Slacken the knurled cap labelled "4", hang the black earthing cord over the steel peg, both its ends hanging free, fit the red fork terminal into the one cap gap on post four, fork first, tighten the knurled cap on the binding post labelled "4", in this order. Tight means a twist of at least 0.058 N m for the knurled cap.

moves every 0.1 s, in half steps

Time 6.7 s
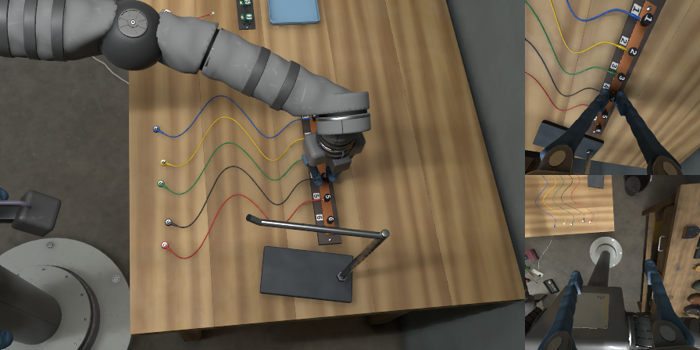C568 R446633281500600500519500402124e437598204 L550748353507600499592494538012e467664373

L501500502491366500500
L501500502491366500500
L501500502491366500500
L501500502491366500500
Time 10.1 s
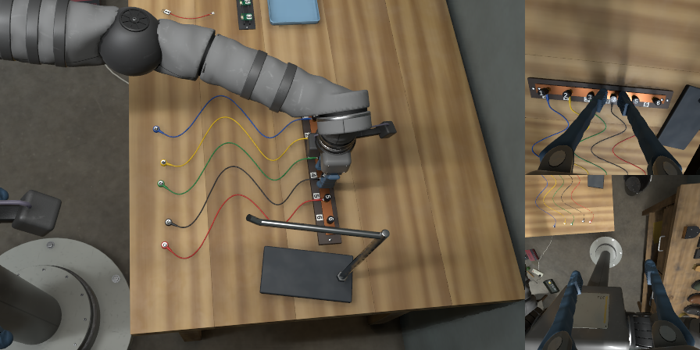C568 R446633281500600500519500402124e437598204 L551748354507600500502500400021e466669373

L499502498500522500500
L499500498504562500500
L500500500506600499500
L499498498509622500500
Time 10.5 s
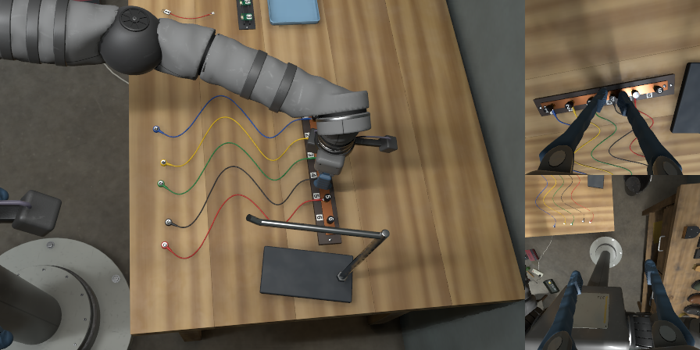C568 R446633281500600500519500402124e437598204 L551748353507600499465502406021e466668374

L500500500509630500500
L500500500509632500500
L500500500509632500500
L500500500509632500500
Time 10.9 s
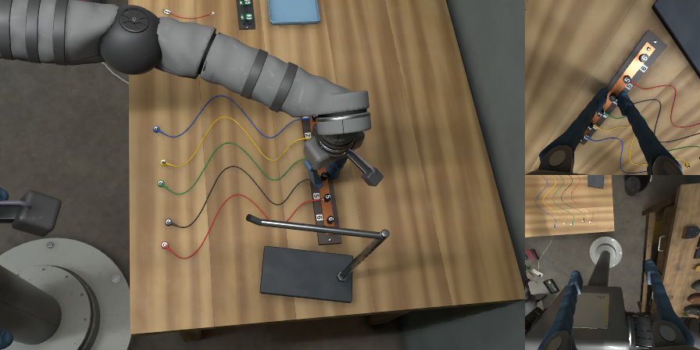C568 R446633281500600500519500402124e437598204 L550748353507600500414506449021e466668373

L500500500508632498500
L502500499508632498500
L501498502508632498500
L500500500509632500500
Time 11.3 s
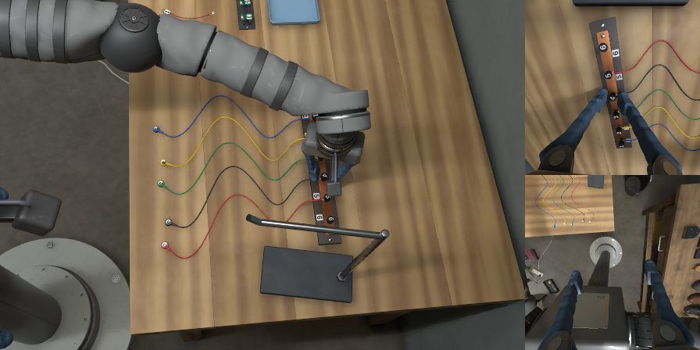C568 R446633281500600500519500402124e437598204 L551748354507600499406507534021e466667374

L499500498511632499500
L500500500511632499500
L500500500509632500500
L500500500509632500500
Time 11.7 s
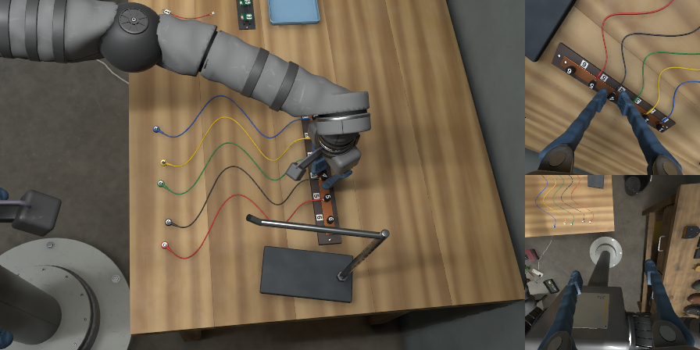C568 R446633281500600500519500402124e437598204 L551748354507600500448504586021e466666373

L500500500509634500500
L500500500508634498500
L501500502508632498500
L500500500509632500500
